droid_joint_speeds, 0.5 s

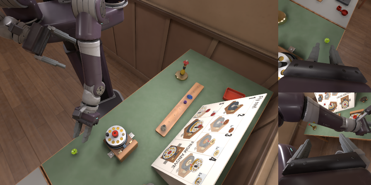R joints 28 -3 51 138 -85 -58 -157, 274 -91 333, 41 74 -53, 61 -66 -44, 94. L joints -36 61 53 45 151 26 15, 484 -177 76, 43 -58 -69, -80 -60 0, 35. Torso joints 884. Base. Camera 781 -60 676, -52 28 -81, 47 88 1

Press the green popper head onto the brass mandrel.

[0.00, 0.00, 0.00, 0.00, 0.00, 0.00, 0.00, 0.00, -0.06, 0.63, -0.61, -0.29, -0.43, -0.18, 0.41, 0.63, 0.000, 0.000, 0.000, 0.000]
